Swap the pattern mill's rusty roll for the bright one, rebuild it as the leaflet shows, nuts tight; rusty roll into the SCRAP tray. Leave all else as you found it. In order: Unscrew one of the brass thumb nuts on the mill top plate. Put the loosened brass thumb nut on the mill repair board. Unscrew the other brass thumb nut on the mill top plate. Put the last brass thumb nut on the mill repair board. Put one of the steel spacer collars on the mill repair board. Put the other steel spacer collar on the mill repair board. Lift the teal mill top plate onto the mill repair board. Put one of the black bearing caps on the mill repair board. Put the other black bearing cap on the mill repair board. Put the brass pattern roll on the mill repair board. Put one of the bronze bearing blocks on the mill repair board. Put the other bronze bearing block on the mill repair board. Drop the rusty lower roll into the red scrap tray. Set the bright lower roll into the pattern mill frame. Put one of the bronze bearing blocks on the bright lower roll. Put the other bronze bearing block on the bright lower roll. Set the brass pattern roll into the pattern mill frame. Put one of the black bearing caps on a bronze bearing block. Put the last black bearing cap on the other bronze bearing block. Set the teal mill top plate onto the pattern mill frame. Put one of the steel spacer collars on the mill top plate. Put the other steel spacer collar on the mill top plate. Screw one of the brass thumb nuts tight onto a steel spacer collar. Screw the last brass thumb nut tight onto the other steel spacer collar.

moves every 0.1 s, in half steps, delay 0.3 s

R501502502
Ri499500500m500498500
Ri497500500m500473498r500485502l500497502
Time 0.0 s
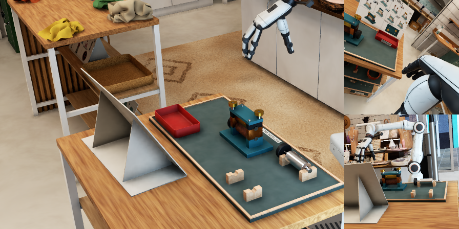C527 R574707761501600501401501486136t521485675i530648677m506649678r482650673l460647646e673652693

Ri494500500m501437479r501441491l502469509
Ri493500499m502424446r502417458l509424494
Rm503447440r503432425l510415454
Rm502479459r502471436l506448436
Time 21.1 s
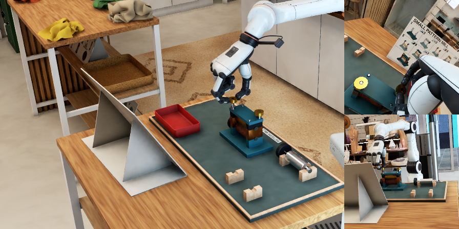C527 R529710672500600500410500457009t524545654i525590656m509561593r486558582l470558575e660650708

R417530453
R437562465m500501499r499502499
R459590478
R477608490
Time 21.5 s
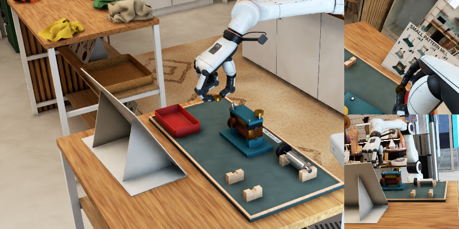C527 R514706663501600500410501457010t524545654i525589657m509564590r486560580l469559572e645651705

R487612493
R494610497
R497600499
R501578502
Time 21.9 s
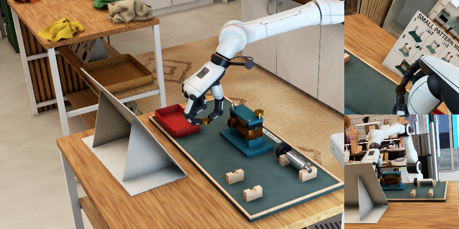C527 R505726659501600500410501457010t524545654i525589657m509564589r485561579l469559572e634654702

R502550504
R502524504
hold
hold
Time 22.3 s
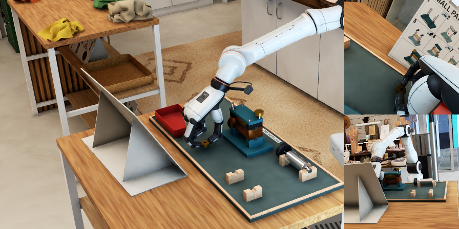C527 R504744658501600500410501456010t524545654i525589657m509564589r485561579l469559572e630655701

R503502501t500504498i500496498
Rt500501499i500499499
Rt500499500i500501500
R503496501t500499500i500501500
R504474503t500498500i500502500
R504448503t500497500i500502500
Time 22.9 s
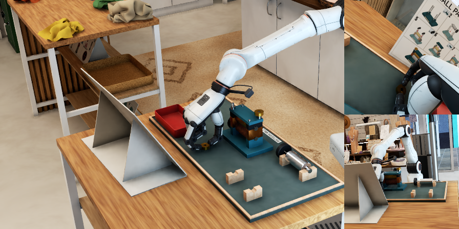C527 R504746658500600500410500457011t524544654i525590657m509564589r485561579l469559572e630655701

R504422503t500494500i500505500m500499502r500499502l500499502
R505408502i499505500m500499508
R512402501m500499508r500497508l501497507
R520404499m500500509r500498506l501499504
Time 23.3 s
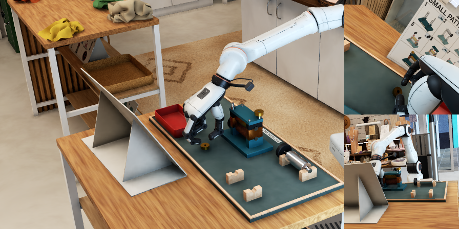C527 R505738658500600500410500457015t524542654i525592657m509564589r485561579l469559572e631655701

R533410499t500499501m500499508l502497505
R548418498m500499507r500500503l502498504
R570442495l501498504
R587472493r500500503
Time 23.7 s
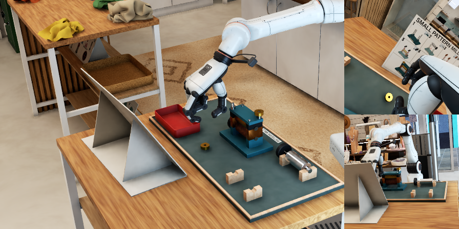C527 R508717658499600499410499457021t524537654i524597657m509563600r486558587l469557578e636653702

R597490492r500500503l500500502
R600498493r500500503l500501502
R601504490r500500503
R595508491
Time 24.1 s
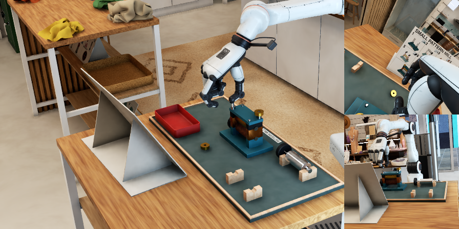C527 R524706656499600499410499457021t524537655i524597657m509562605r486558590l470554582e649650704

R574516495
R548524498
R524520499
hold
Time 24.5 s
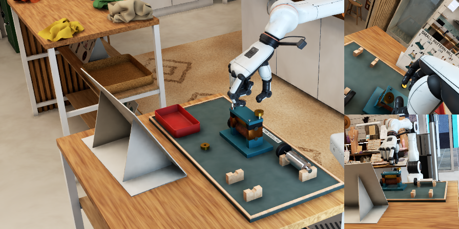C527 R544707654498600499410498457021t524537655i524597657m509562605r486558594l469555584e668650710

hold
hold
R498514513
R490528521
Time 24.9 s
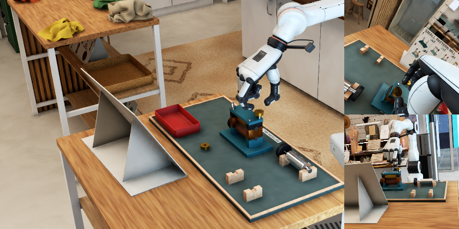C527 R548710654499600500410499457021t524537655i524597657m509562605r486558594l469555584e672650713

R488534524
R494528523
R514516522
R531506516
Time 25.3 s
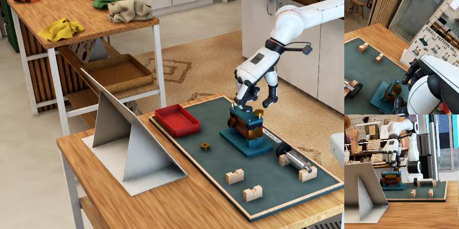C527 R547713656500600500410500457021t524537655i524597657m509562605r486558594l469555584e672650712

R528500492
R517500467
R520502456
R526504455i501495499
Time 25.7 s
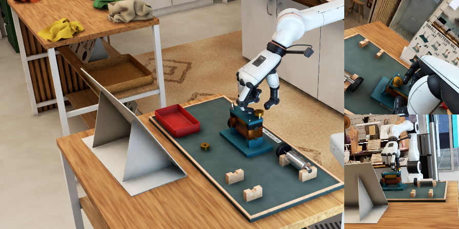C527 R550716659500600499410499457021t524537655i524597657m509562605r486558594l469555584e675651713

R493502461i501492498
R453500470
R453502500i500499499
R476502533i500501500
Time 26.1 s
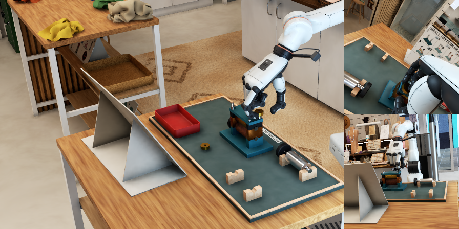C527 R553716650500600500410500457022t524537655i524598657m509562605r486558594l469555584e675651714

R480500549
R476502549t495504498
R511502544t496506498
R553500533
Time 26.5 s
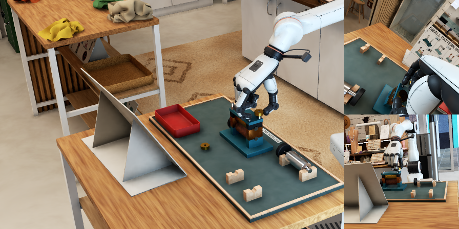C527 R546716652500600500410500457025t527533656i524596656m509562605r486558594l469555584e668650711

R551498503t501501500
R527500470t501499500
R520504456
R524504456
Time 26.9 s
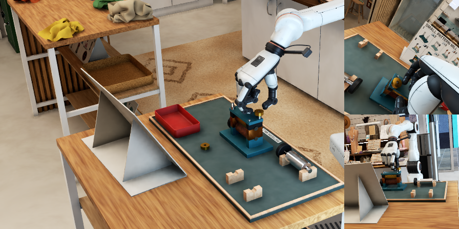C527 R550716659500600499410499457020t522538654i524596656m509562605r486558594l469555584e674651712

R493504461i501493499
R453500470i501493498
R455502501i500498499
R479502533i500501500
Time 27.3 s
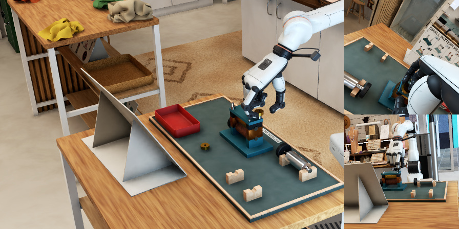C527 R553716650500600500410500457022t523537654i524599657m509562605r486558594l469555584e675651714

R480500549
R477500546t497504500
R512502541t498506499
R553502533
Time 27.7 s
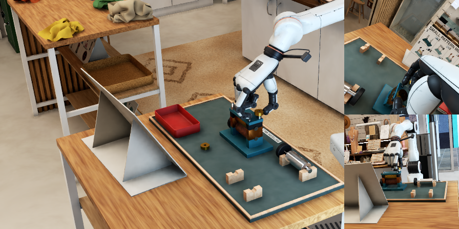C527 R546716652500600500410500457025t526533655i524596656m509562605r486558594l469555584e668650711

R552498505t500501500
R526498471t501499500
R520502456t500499500
R526504455t500499500
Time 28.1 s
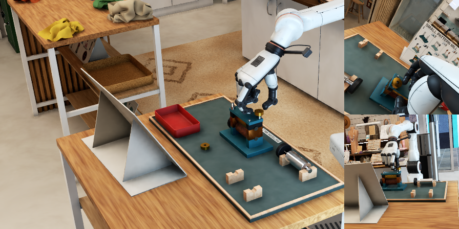C527 R550716659500600499410499457020t523538654i524596656m509562605r486558594l469555584e674651712

R493502461i501493498
R453500470i501493498
R454502502i500498500
R476502533i500501500
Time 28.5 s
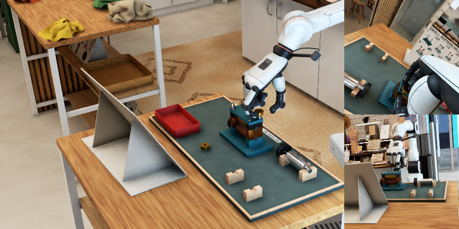C527 R553716650500600500410500457022t524537655i524599657m509562605r486558594l469555584e675651714

R480500549
R475502542t496505499i500501500
R503504514t497506499
R537502490
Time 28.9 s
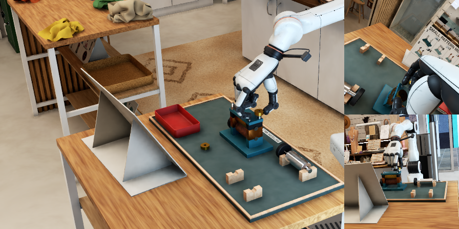C527 R545716652500600500410500457025t527532656i524596656m509562605r486558594l469555584e668650711

R538500487
Rt501500500
Rt501499500
hold
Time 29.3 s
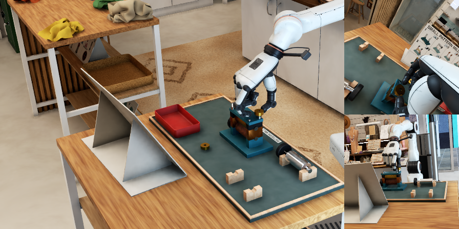C527 R548716654500600499410500457020t523538655i524596656m509562605r486558594l469555584e671650712

R501500506
R495500521t500499500
R491500534
R507500535
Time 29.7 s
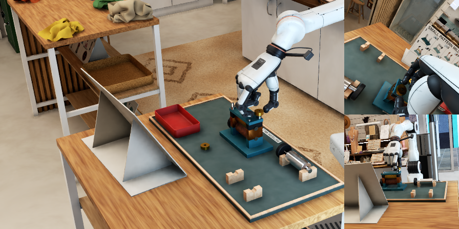C527 R548716654500600500410500457020t524537655i524596656m509562605r486558594l469555584e672650712

R527500522
R528500492
R517502467
R520502456
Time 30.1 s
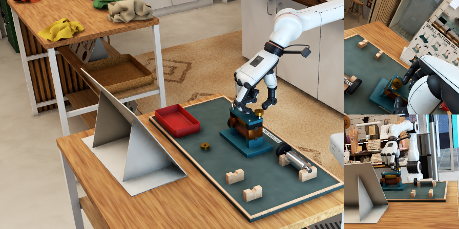C527 R548716659500600499410500457021t524537655i524596656m509562605r486558594l469555584e673650712

R526504455
R493502461i501493499
R451500471i501493499
R454502502i500498500
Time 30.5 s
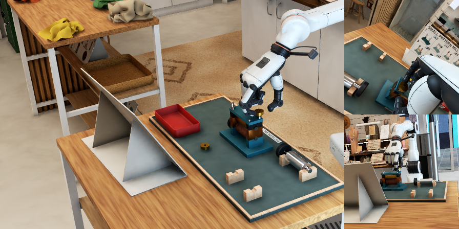C527 R552716653500600500410500457024t524537655i523602657m509562605r486558594l469555584e675651714

R477504534i500501500
R480500549
R477502546t496505499
R512502541t497506499
